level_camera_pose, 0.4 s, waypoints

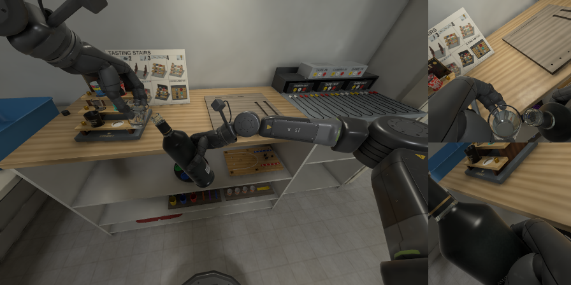R -86 344 294, -59 53 -60, -56 27 78, 58, tips 13 11 124, 20 84 125, 4 85 126, -13 89 122, -28 99 105. L -184 167 308, 20 98 0, -2 0 -100, 39, tips 15 -19 124, 24 -74 125, 6 -72 125, -11 -43 56, -22 -42 51. Base. Head -9 34. Camera 419, 1 67 74, 100 -2 0
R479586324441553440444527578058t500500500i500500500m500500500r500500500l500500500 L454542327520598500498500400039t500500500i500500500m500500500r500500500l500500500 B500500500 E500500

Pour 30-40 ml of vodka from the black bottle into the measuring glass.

R479585324441554440444527579043t506537492i500477497m501486498r500495500l500501500 L456542327512599500498500400025t502482496i499510498m501508497 E500499
